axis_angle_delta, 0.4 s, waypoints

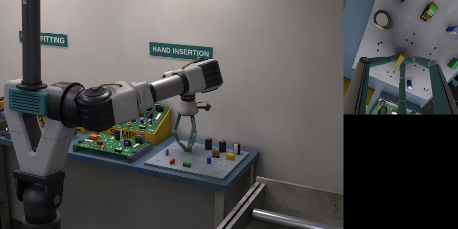R 680 -195 833, 0 0 -100, -100 0 0, 8, tips 0 -13 199, 4 8 196, -4 8 197. Base. Camera -1133 -1052 1604, 85 43 -30, 46 -89 0

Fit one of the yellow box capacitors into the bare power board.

position: -0.4 1.3 5.2; rotation: 0.05 0.07 -1.00 1.0; gripper: 2.8; thumb: 0.0 2.8 -1.2; index: -2.4 -2.0 -1.4; middle: 2.4 -2.0 -1.4
